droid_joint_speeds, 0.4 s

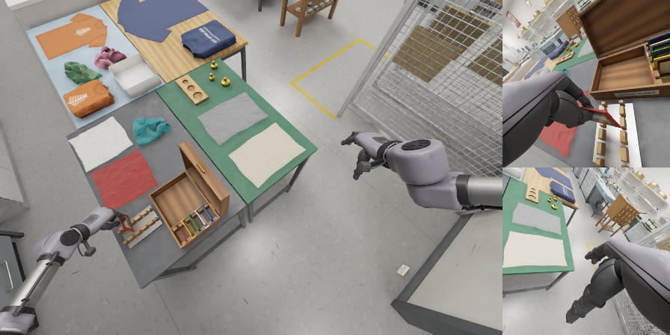R joints -40 128 129 19 -32 113, 482 -321 1237, 0 0 -100, 100 0 0, 96, tips 15 -12 123, 26 105 124, 5 106 125, -16 106 122, -40 102 103. L joints -21 54 88 86 -32 -42, 366 528 958, 6 -7 -100, -94 33 -8, 0, tips 13 -42 124, 21 -52 125, 5 -44 63, -12 -42 56, -28 -39 51. Torso joints 681. Base. Camera 220 -2 1772, 41 -1 -91, -3 -100 0

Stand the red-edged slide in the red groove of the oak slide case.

[0.00, 0.00, 0.00, 0.00, 0.00, 0.00, 0.00, 0.000, 0.000, 0.000, 0.000, 0.000, 0.000, 0.000, 0.000, 0.000, 0.000, 0.000, 0.000, 0.000, 0.000, 0.000, -0.31, 0.24, 0.40, -0.24, 0.25, 0.53, 1.00, 0.000, 0.000, 0.000, 0.000, 0.000, 0.000, 0.000, 0.000, 0.000, 0.000, 0.000, 0.000, 0.000, 0.000, 0.000, 0.000, 0.000, 0.000, 0.000]
